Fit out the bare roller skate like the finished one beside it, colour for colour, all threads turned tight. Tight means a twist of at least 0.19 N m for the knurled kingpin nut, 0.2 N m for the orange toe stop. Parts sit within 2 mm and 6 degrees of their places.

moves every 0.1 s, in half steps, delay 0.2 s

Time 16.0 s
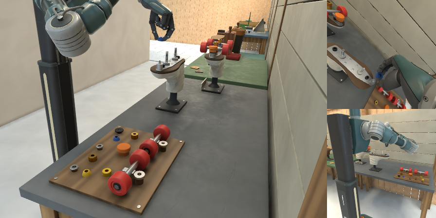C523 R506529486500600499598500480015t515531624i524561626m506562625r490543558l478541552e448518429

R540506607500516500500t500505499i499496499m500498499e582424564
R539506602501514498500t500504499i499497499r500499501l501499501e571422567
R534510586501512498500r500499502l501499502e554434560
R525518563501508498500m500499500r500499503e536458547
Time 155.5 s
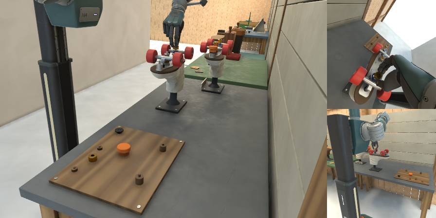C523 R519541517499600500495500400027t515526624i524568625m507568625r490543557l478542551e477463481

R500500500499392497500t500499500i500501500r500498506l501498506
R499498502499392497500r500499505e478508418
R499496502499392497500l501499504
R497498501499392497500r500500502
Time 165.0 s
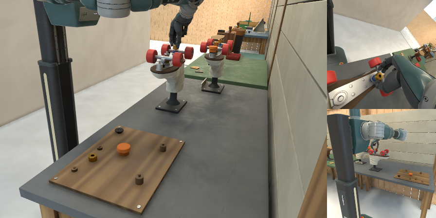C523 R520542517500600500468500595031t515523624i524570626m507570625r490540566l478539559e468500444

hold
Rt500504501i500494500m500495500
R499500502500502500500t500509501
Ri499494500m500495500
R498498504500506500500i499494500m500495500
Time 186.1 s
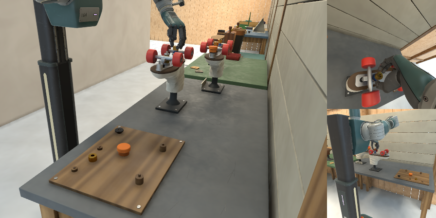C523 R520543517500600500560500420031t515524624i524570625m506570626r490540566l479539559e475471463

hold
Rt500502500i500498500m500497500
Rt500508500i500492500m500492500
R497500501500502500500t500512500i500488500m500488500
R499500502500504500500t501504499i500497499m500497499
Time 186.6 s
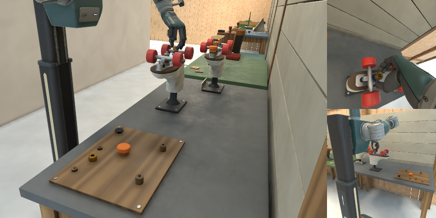C523 R520543517500600500559500420029t515525624i524569625m506568626r490540566l479539559e475471463

R499500502500506500500t502516495i499493497m500493496r500500498l500500498
R498500504500508500500t504530487i497488494m499487492r500500497
R499498502500516500500t505536484i497484494m499483492l501500497
R499498502500526500500t505535484i497484494r500500497
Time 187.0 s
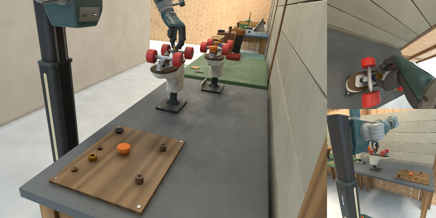C523 R520543517500600500557500418017t515531624i524562625m506563625r490540565l479539558e476471464

R497498501498524499500t506537482i497482493m500481491r500500497l501501497
R497498501500518500500t507539480i497481493m500480490
R498498499500526500500i497481492r500500497l500500498
R499498502500538500500t508539479m497479489l500500498e510522519
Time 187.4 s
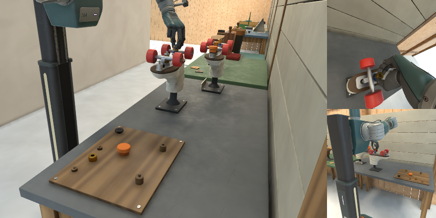C523 R520543517500600500545500411015t513532624i523562624m507563625r490540561l479539555e477473467

R499498502500538500500r500501497l500500498e512536516
R496498500500530500500
Rt511537480i496480492m506485493l500501499
R497498496500506500500r499501499l500501499
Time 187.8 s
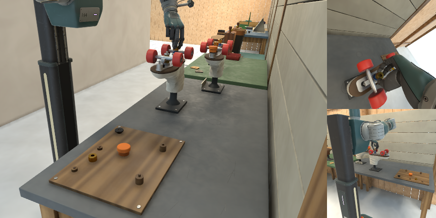C523 R520543518500600500524500403011t511534623i524562625m500558623r491540558l479540553e479478470

hold
Ri496476490m501484491r499501499l500501499
hold
R506498501501506498500
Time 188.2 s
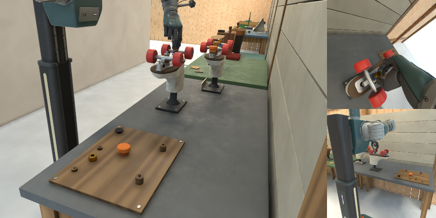C523 R519543517499600500519500402013t515533623i523564625m507559624r490541557l479541552e479478470

R506498501501514498500m498485492r500502499
R506498501501524498500
R506498501499532497500
R502498501499532497500
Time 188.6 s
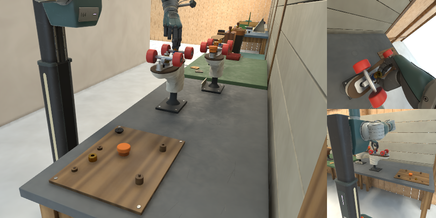C523 R519543517499600500513500401013t514533623i523564625m506559624r490543556l478541551e480479471

R502498501501526498500
R500498500501518498500
hold
R500498500t514538480m501484491
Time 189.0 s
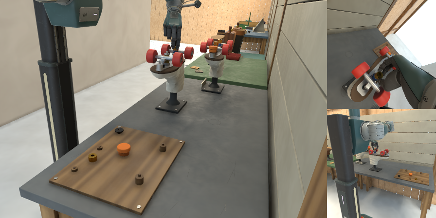C523 R520543517499600500493500400012t509534623i523563625m504560624r490543556l478541551e481481474

hold
hold
R504498500503510499500e500494504
R504498500503520499500
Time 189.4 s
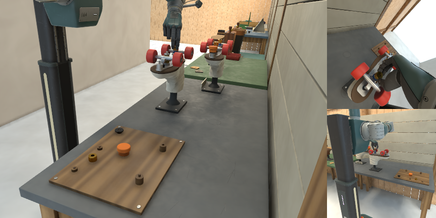C523 R519543517500600499491499400012t511534623i524563625m506560624r490543556l478541551e481481474

R504498500501530498500e500486513
R503498499501534498500t515538480m498483491
R503498499501530498500e501488514
R502498501500522500500
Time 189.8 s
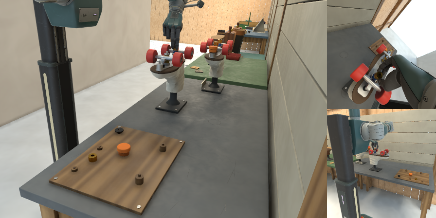C523 R519543517499600500477500403012t509534623i524562625m507560624r490543556l478541551e481480476

Rt517538479i496477490m501485492
R500498500501506498500
hold
hold
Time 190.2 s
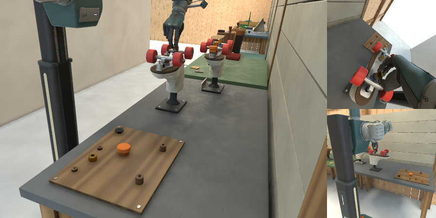C523 R520543517499600499465499406012t509534623i523563625m504559624r490543556l478541551e481479478

Rt517538479
R504498497500506500500
R504498497500516500500e498484508
R502500501500522500500e492440532
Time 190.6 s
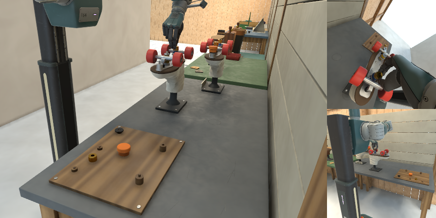C523 R519543517499600500464500407012t511534623i520564625m506559624r490543556l478541551e481480478

R502498501501528498500e483402557
R505498498501532498500e481412562
R506498497501530498500i500474489m500494498e484444551
R507498495501522498500e489470533
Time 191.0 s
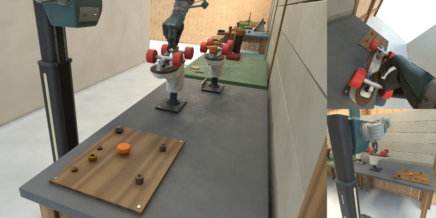C523 R519543518499600500450499413008t513535623i520564625m506553621r490543556l478541551e479465487

hold
hold
Rt514534481i497473488m499497499
hold
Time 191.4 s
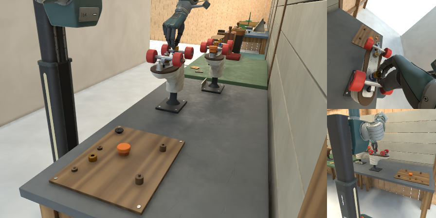C523 R519543518499600500440499420007t513536622i523564626m506552622r490543556l478541551e478462491

Rt514531485i498476490m500498499
Rt507515495i503488496m500499499
R507496490t499498500i504499500m500501500
Rt499497500i502501500m501503501
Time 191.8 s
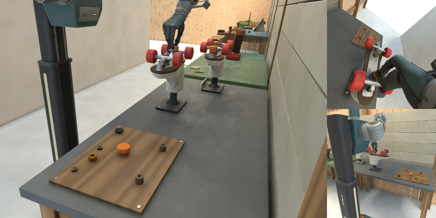C523 R519543519498600500440499420005t514537622i518565625m505551621r490543556l478541551e478462492

Rt499497500i501501500m501504501
R506498492499500497500t501498500i501501500m501504501
Rt501497500i501503500m500506501
Rt502489501i502508500m501517503r500498503l500500503
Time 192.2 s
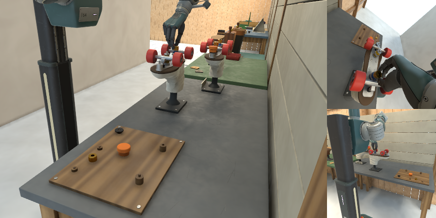C523 R519543518499600500440499420012t511533622i521568626m506553621r490543556l478541551e478462492

R505498491t502491502m501521504r500499503l500499503
Ri502503499m501523504r500498506l501498506
Rt502498501i501498500m501511502r500499503
Ri500496500m500499501l500500503
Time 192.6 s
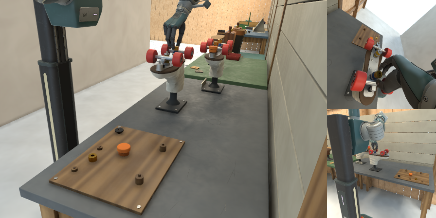C523 R520543517500600500439499421033t514524624i523575626m506570624r490542559l478541554e478462491

Ri500497500m500494500r500500502l500500502
Rl500500502
Rr500500502l501499502
R498488499500498500500r500500502
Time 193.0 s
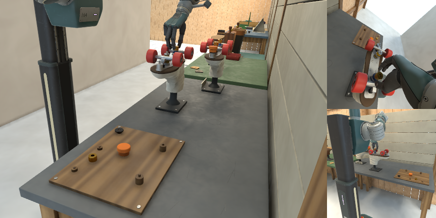C523 R520543517500600500440500420034t515523624i524571625m507572625r490541562l478540558e477461491

R496470495500496500500r500500502e497492485
R484460478500482500500e492484455
R472464454500464500500r500499501e487480423
R463474433500446500500r500499501e479484394
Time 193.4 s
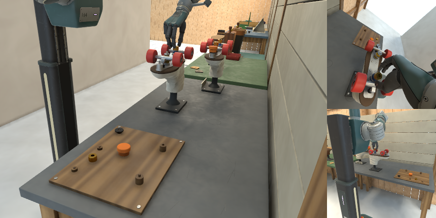C523 R520539517500600500441500419033t515523624i524571625m506571625r490541565l479539559e476459487

R458484421501436498500e471484385
R455492418501432498500
R455492418498432499500
R455494418497432501500
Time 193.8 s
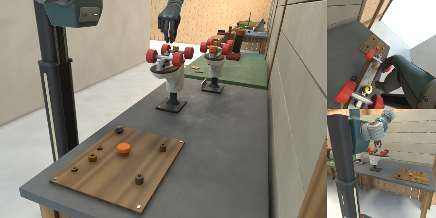C523 R512535503500600501476501403033t515523624i524571625m506571625r490540566l479539559e470455466

R455498418497432501500
R454504417498432499500e419500384
R454510417498430499500e408512383
R455516418498430499500e395520383
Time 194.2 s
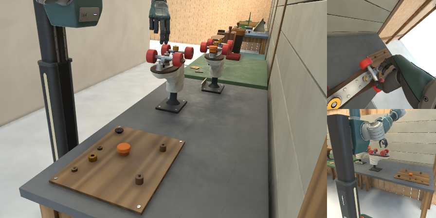C523 R503534486500600500523500403033t515523624i524571625m506571625r490540566l479539559e455451444

R457522418498432499500e382528390
R455530419499432502500e366552390
R455536419499432502500e346592389
R455544418498430499500e325628398
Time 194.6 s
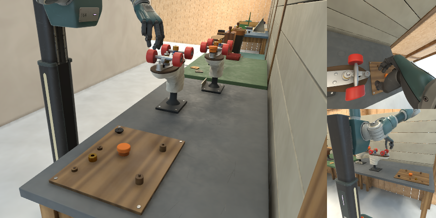C523 R494538469500600500566500425033t515523624i524571625m506571625r490540566l479539559e432457422

R455552415499432497500e314640428
R456556416498432499500e317624462
R457560418498434499500e337598491
R461558425498438499500e369570508
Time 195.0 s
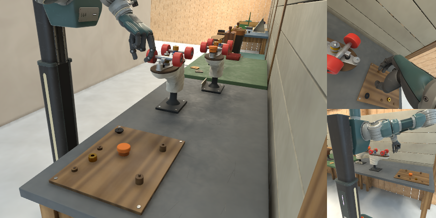C523 R485547452500600501593501464033t515523624i524571625m506571625r490540566l479539559e397482407

R462556430498442499500
R465554434498444499500
R467550435498446499500
R468550437498448499500
